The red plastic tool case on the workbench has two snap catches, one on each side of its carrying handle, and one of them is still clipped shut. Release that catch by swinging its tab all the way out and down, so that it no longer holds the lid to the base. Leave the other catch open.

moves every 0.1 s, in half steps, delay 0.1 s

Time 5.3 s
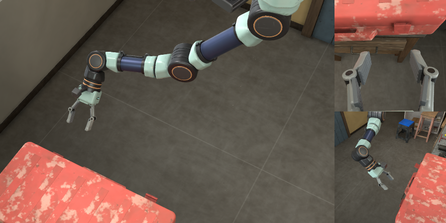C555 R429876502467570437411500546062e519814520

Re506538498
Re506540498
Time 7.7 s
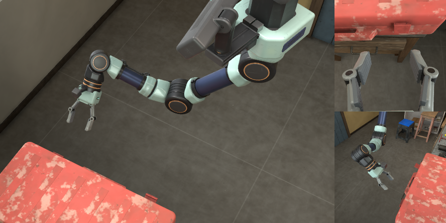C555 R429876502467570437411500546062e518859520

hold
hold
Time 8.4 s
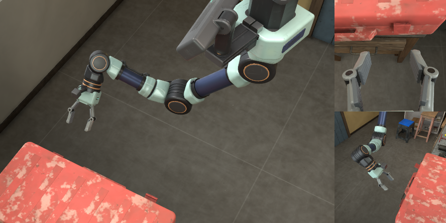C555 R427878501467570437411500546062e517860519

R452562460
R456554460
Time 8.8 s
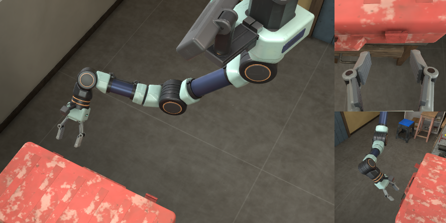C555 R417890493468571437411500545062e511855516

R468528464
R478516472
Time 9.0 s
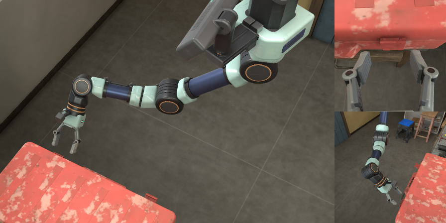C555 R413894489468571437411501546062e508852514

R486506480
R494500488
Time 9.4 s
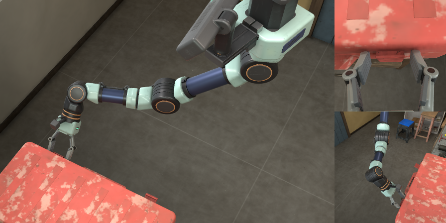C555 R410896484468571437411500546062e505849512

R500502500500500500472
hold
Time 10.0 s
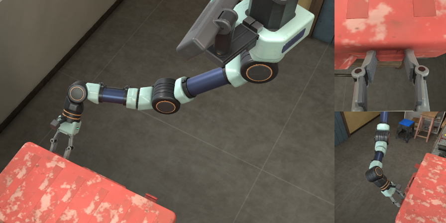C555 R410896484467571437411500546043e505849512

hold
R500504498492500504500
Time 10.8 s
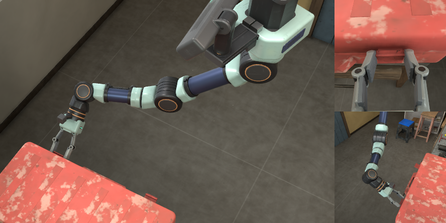C555 R411897486460552424411500546043e508852517

R512526518498500500500
R510532518
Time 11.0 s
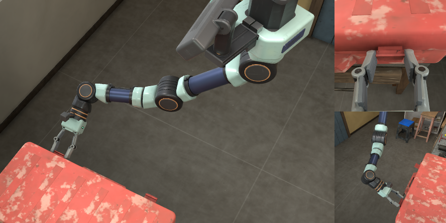C555 R412898487459547422411499546044e509853518

R508534512502496498500
R504536506
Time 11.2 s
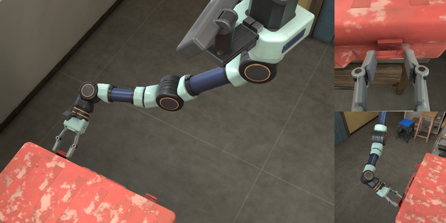C555 R413900489458545421412500547044e509853519

R502534500
R500528496
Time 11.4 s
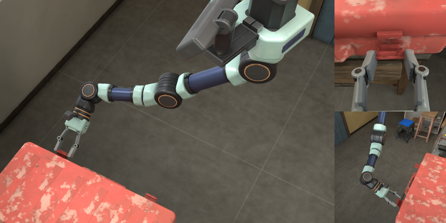C555 R413902490458545421412500547044e508851520

R500520492
R500508492
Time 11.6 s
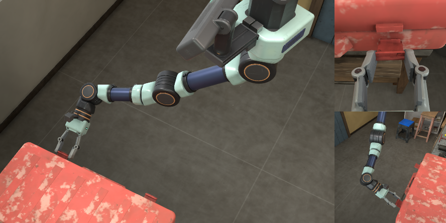C555 R413905491459546422412500547044e506849520

hold
hold
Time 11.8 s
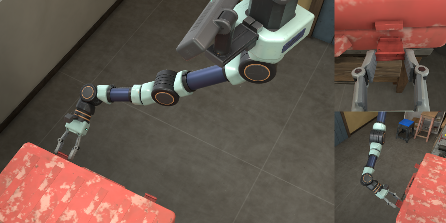C555 R413906491459547422411500547043e505848520

R502506494502498500536
R502506496502498500540
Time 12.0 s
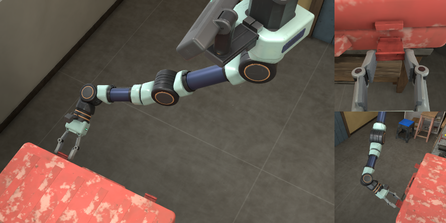C555 R413906491459547422411500546043e505848520

R502502500500500500540
R502496510500500500540
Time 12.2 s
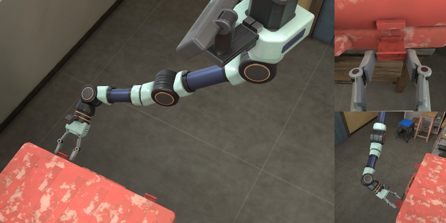C555 R413907490459547422411500546054e505848520

R514494524500500498530
R524488544
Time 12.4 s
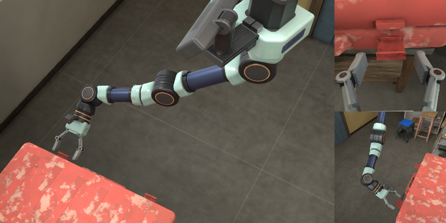C555 R414906491459547422411500546079e506849520

R534480564
R539472572
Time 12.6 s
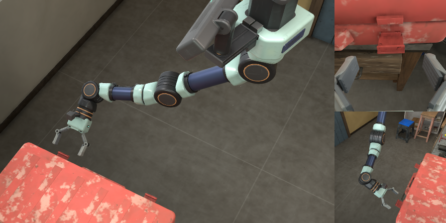C555 R416905495459547422411500546096e509852522

R536472566
R530476554
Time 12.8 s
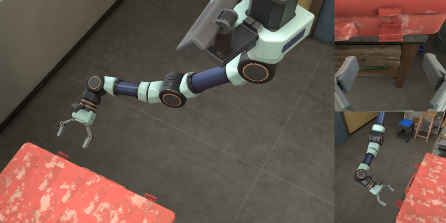C555 R419902502459547422411500546096e514856524

R516486532
hold
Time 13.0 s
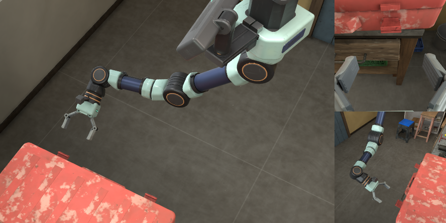C555 R423900508459547422412500547096e517858527

R500498500
hold
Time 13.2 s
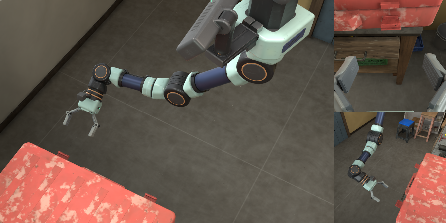C555 R424899510459547422411500546096e517858527

hold
hold
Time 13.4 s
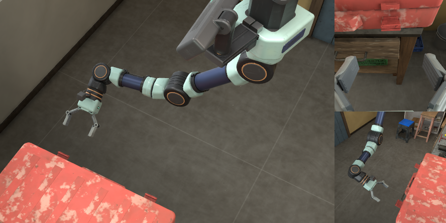C555 R424899510459547422411500546096e517858527

hold
hold
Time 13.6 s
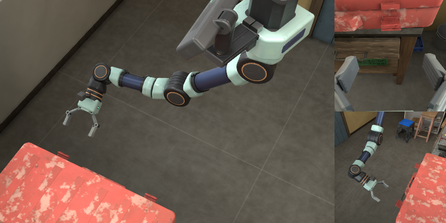C555 R424899510459547422411500546096e517858527

hold
hold
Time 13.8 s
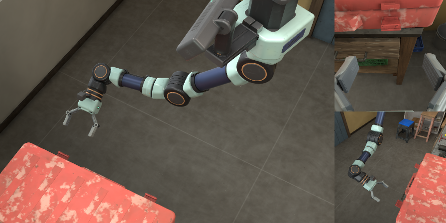C555 R424899510459547422411500546096e517858527

hold
hold
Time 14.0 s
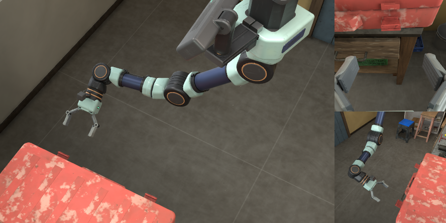C555 R424899510459547422411500546096e517858527

done
